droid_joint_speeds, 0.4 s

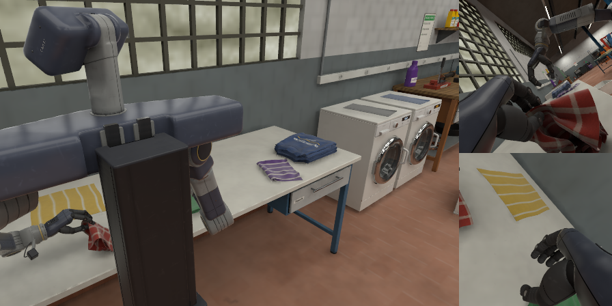R joints 70 22 -58 106 37 -78 -22, 479 -269 972, 8 3 -100, 94 32 9, 44, tips 15 17 124, 21 76 125, 4 76 125, -12 77 122, -27 79 109. L joints 27 50 -103 37 -4 75 50, 481 -6 906, -1 -82 -57, 1 57 -82, 0, tips 19 -47 120, 23 -63 127, 4 -59 126, -13 -53 122, -28 -55 109. Torso joints 680. Base. Camera -585 196 1611, 71 -58 -40, -63 -77 0

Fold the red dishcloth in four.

[0.00, 0.00, 0.00, 0.00, 0.00, 0.00, 0.00, 0.54, 0.000, 0.000, 0.000, 0.000, 0.000, 0.000, 0.000, 0.000, 0.000, 0.000, 0.000, 0.000, 0.000, 0.000, 0.000, 0.00, -0.02, -0.02, -0.18, -0.04, 0.12, -0.04, 1.00, 0.000, 0.000, 0.000, 0.000, 0.000, 0.000, 0.000, 0.000, 0.000, 0.000, 0.000, 0.000, 0.000, 0.000, 0.000, 0.000, 0.000, 0.000, 0.000]
